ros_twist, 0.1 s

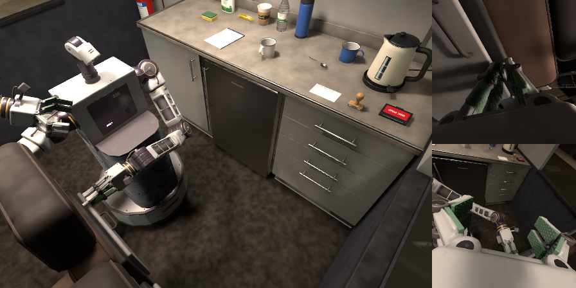R 347 -213 1174, 46 72 -51, 86 -51 5, 112. L 444 -318 914, -1 -100 1, -14 1 99, 16. Camera 1121 -311 1723, -47 44 -76, 73 68 -7

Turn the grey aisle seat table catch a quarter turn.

right_twist: {linear: {x: 0.000, y: 0.000, z: 0.000}, angular: {x: 0.00, y: 0.00, z: 0.00}}
right_gripper: {position: 0.112}
left_twist: {linear: {x: 0.000, y: 0.000, z: 0.000}, angular: {x: 0.02, y: 0.29, z: -0.01}}
left_gripper: {position: 0.000}
